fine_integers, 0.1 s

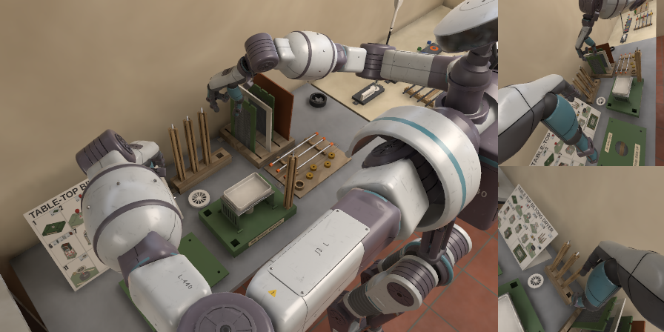R 637 144 333, -2 -1 -100, 89 45 -3, 27, tips 21 25 153, 22 91 155, 9 54 93. L 458 518 428, 0 0 -100, -71 71 0, 119, tips 22 14 152, 30 -130 154, 6 -130 154. Base. Camera -192 769 1241, 50 -43 -75, -66 -75 0
63709,14412,33339,-16424,-26601,334,2658,2136,2529,15273,2229,9063,15491,873,5392,9267,45778,51833,42800,12053,-28979,14,11900,2152,1362,15191,2991,-12963,15359,582,-13015,15447,0,0,0

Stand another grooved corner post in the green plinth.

69951,15872,33439,-19956,-24255,277,2700,2121,2531,15273,2224,9066,15493,871,5389,9210,45793,51880,42759,12051,-28977,49,11900,2152,1362,15191,2991,-12959,15360,582,-13011,15448,-7,7,-1
